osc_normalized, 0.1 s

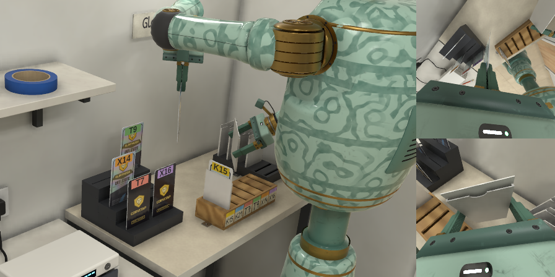R 444 -153 157, 64 51 -58, 73 -63 25, 93. L 490 68 369, -10 8 -99, -77 -64 2, 1. Base. Camera -607 1243 875, 59 -71 -38, -74 -67 10

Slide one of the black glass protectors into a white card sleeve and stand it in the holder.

[0.043, 0.072, 0.000, -0.034, -0.011, 0.107, -0.50, -0.032, -0.096, 0.039, -0.023, -0.009, 0.110, 1.00, 0.000, 0.000, 0.000]
